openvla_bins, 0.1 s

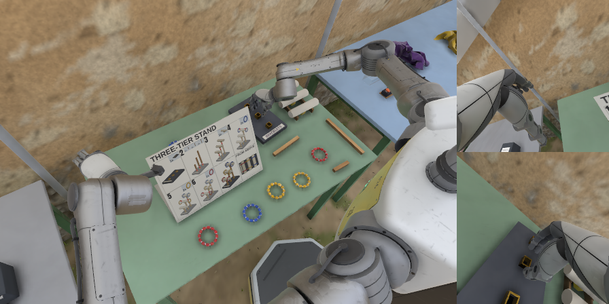R 140 -192 1308, -4 56 83, -65 -65 41, 42, tips 14 21 134, 25 79 135, 6 80 135, -11 80 132. L -326 60 741, -32 31 89, 69 72 0, 104, tips 9 10 133, 25 -112 135, 6 -113 135, -11 -113 131. Base. Camera 1038, 4 -56 -83

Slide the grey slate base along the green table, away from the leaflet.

128 131 132 128 127 128 103 128 128 128 128 128 128 128 128 128 128 128 128 128 128 128 128 128 128 255 128 128 128 128 128 128 128 128 128 128 128 128 128 128 128
